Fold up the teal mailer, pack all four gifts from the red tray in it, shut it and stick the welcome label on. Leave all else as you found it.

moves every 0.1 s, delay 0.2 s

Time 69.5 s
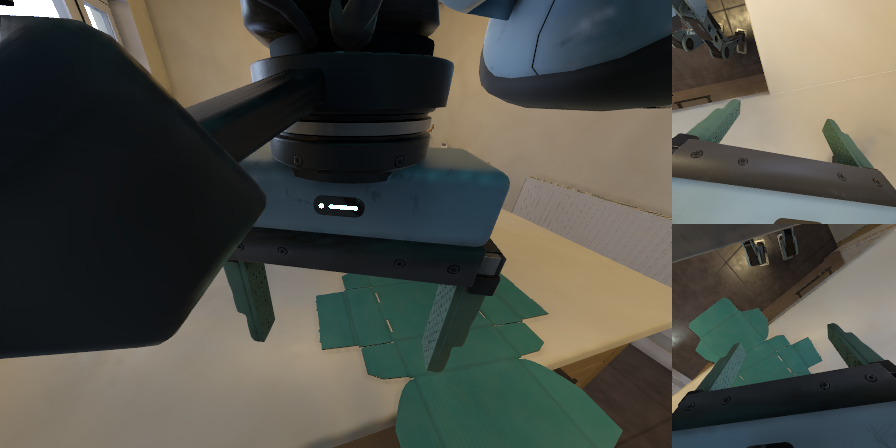C529 R502537274500600501401500517110e577498267 L368549240499600500402499518110e422504294 E510529

hold
R514506501496507500500
R535514502490517501500
R551520504486523502500e552522496
R555521504484525502500e555524491
R553520503484525502500e553526487
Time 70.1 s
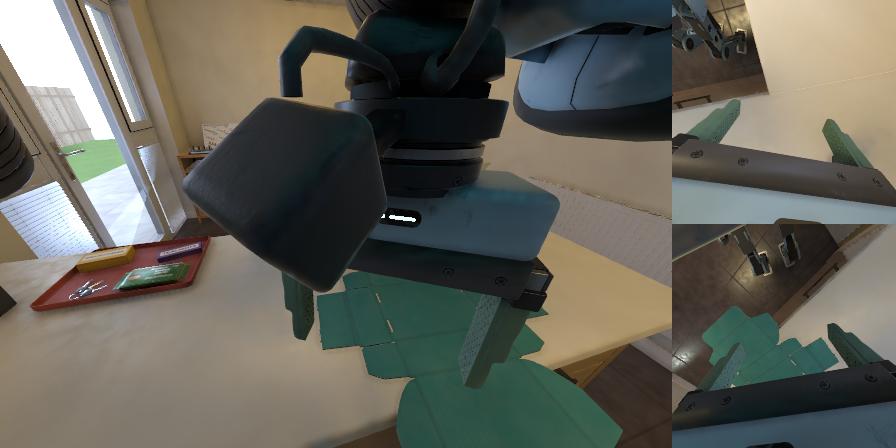C529 R515542275497599489407502537110e590504266 L368549240500600500402499518110e422504294 E510529

R551520503485525501500e550527483
R551521503485525501500e548528479
R552520504484525502500e544528476
R551520505484525502500e540527473
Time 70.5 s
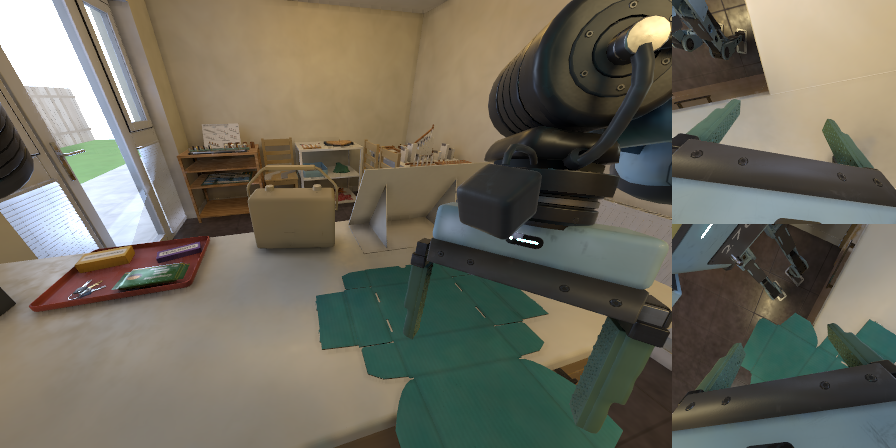C529 R537551276486594469427511567110e612515259 L368548240500600500402500518110e422504294 E510529

R551520506485525501500e535525471
R550519505485525501500
R550519506485525501500
R550520506485525501500
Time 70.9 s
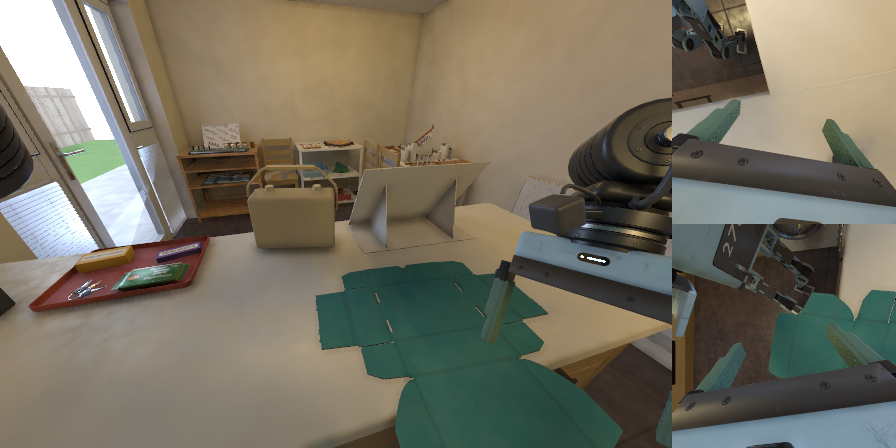C529 R559560278469584457456528585110e628527247 L368548240500600500402499518110e422504294 E510529

R550520507485524501500
R550520507485525501500e515517475
R549519508485525501500e511513479
R548521508485525501500e509513483
